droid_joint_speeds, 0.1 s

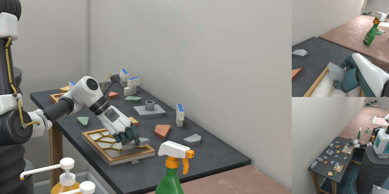R joints -22 22 115 -26 -86 127, 305 -444 55, 47 -14 -87, -29 -96 0, 26, tips 15 19 124, 15 76 126, 6 45 64, -10 42 58, -22 41 52. Torso joints 457. Camera -869 -1282 764, 77 52 -36, 57 -82 4

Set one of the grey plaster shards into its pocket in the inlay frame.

[-0.06, 0.01, -0.03, -0.01, 0.07, 0.06, 0.89, 0.000, 0.000, 0.000, 0.000, 0.000, 0.000, 0.000, 0.000, 0.000, 0.000, 0.000, 0.000, 0.000, 0.000, 0.000, 0.000]
